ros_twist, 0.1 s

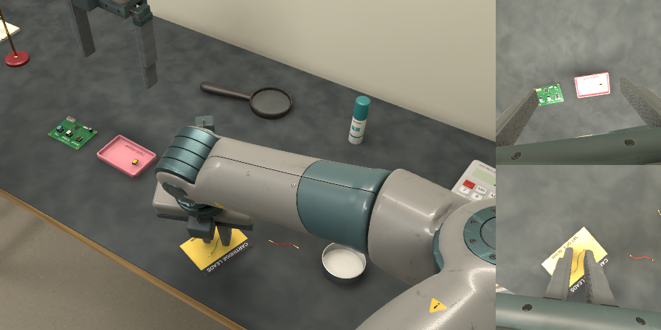R 574 -6 19, 28 13 -95, 42 -91 0, 18. L 673 264 167, 0 0 -100, 0 -100 0, 128. Camera 188 -332 734, 55 38 -74, 57 -82 0

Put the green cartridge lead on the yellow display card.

right_twist: {linear: {x: 0.003, y: 0.001, z: 0.019}, angular: {x: 0.00, y: 0.00, z: 0.00}}
right_gripper: {position: 0.018}
left_twist: {linear: {x: 0.000, y: 0.000, z: 0.000}, angular: {x: 0.00, y: 0.00, z: 0.00}}
left_gripper: {position: 0.128}
